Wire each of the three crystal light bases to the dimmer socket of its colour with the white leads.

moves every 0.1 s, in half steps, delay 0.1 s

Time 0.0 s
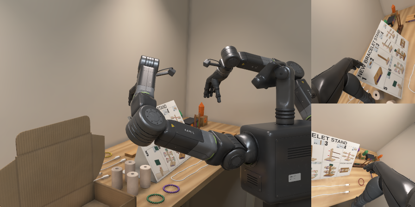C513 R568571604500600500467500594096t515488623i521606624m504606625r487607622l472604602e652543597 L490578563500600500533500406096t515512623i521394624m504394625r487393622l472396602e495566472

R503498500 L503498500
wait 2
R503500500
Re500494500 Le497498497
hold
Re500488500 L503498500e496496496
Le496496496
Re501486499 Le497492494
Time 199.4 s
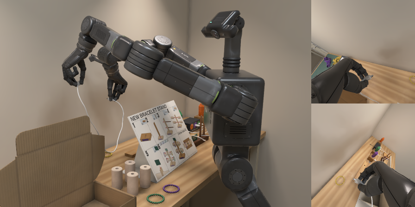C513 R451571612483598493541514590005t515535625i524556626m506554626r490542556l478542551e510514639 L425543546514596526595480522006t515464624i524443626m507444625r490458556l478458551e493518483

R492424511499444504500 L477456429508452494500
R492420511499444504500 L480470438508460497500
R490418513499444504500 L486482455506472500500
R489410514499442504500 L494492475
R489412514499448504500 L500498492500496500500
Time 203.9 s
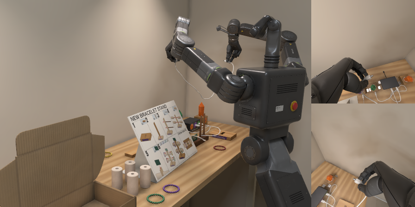C513 R616539741475597498560517578005t515535625i524556626m506554626r490542556l478542551e684507695 L533536715533593514588475459006t515464624i524443626m507444625r490458556l478458551e533515623

hold
hold
hold
hold
hold
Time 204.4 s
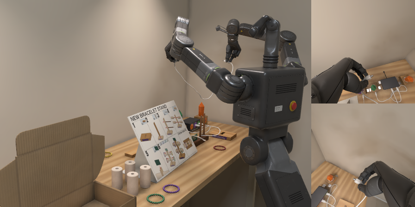C513 R616539741475597498560517578005t515535625i524556626m506554626r490542556l478542551e685507695 L533536715533593514588475459006t515464624i524443626m507444625r490458556l478458551e533515623

hold
hold
hold
hold
hold
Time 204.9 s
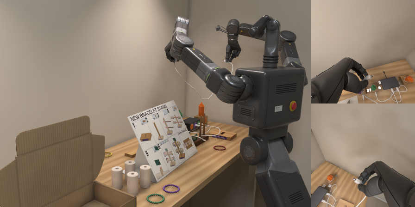C513 R616538741475597498560517578005t515535625i524556626m506554626r490542556l478542551e684507695 L532536714533593514588475459006t515464624i524443626m507444625r490458556l478458551e533515623

R503532494501500496500 L525492503501490501500
R506570491504500493500 L551488508503478503500
R508608491506500489500 L576496514504466504500
R511624491507502484500 L584512515504458507500
R508636491507502482500e492536523 L588536517504456507500
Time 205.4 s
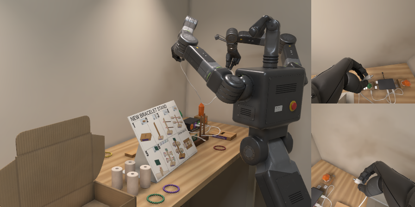C513 R617558739483598501561510578005t515535625i524556626m506554626r490542556l478542551e686513699 L545537718526594523595479478006t515464624i524443626m507444625r490458556l478458551e541512628

R506636491507500482500e482532521 L581550515504458507500
R504638490507500482500 L567556512501466504500
R506636489507500484500 L550548507501476501500
R506636489506502486500 L524528501
R506630491506502489500 L508508497
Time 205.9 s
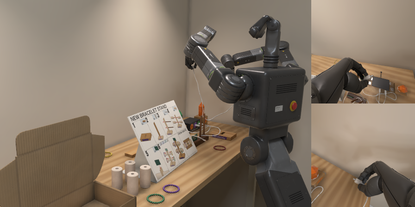C513 R620593738497600507562496578005t515535625i524556626m506554626r490542556l478542551e680524705 L560548722516594530598482503006t515464624i524443626m507444625r490458556l478458551e550515635

R506616491504500490500 L499498496500500500500
R504592493504500493500
R503552494
hold
hold
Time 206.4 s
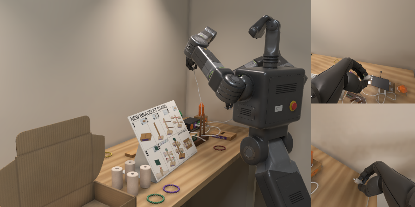C513 R621613738503599510563491578005t515535625i524556626m506554626r490542556l478542551e674533708 L560548722516594530598482503006t515464624i524443626m507444625r490458556l478458551e551515635

hold
hold
hold
R497496500 L499498496
hold
hold
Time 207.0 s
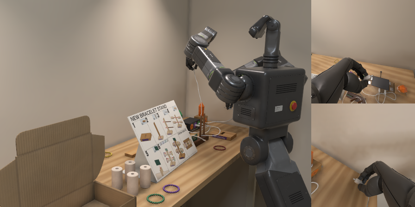C513 R621613738502600510563491578005t515535625i524556626m506554626r490542556l478542551e674533708 L560548722516594530598482503006t515464624i524443626m507444625r490458556l478458551e551515635

L499498496
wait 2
R483520509497500500500t502522492i498488495m499489495r500501500
R468544521493500501500t503524491i498487495m499488494
R455564534490500504500e458556511
R451568538492500506500i497487495e456566510
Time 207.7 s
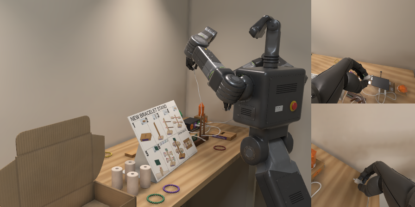C513 R617619741502600506563494578005t515535625i525555626m507554626r490543556l478542551e669539710 L560548722516594530598482503006t515464624i524443626m507444625r490458556l478458551e551515635

R446570540492500506500t503525490
R444566540492500506500
R445556538493500504500
R451548536
R456532530
